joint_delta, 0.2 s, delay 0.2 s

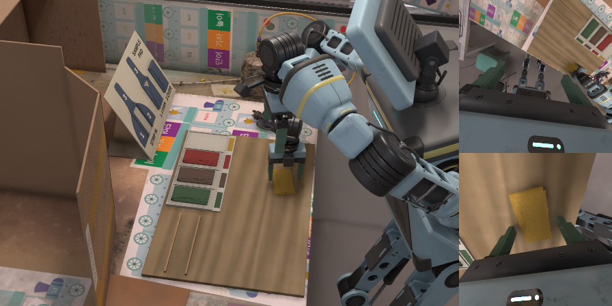R joints 79 74 -105 129 57 -64 159, 276 -327 807, -1 2 -100, -100 9 1, 82. L joints 146 17 -93 77 -54 106 -116, 433 68 1325, 0 0 -100, 0 -100 0, 110. Torso joints 482. Base. Camera 735 1190 2251, -14 -75 -65, -99 16 3

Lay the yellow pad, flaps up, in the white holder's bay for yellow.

R486486498479490513507500 B500500500
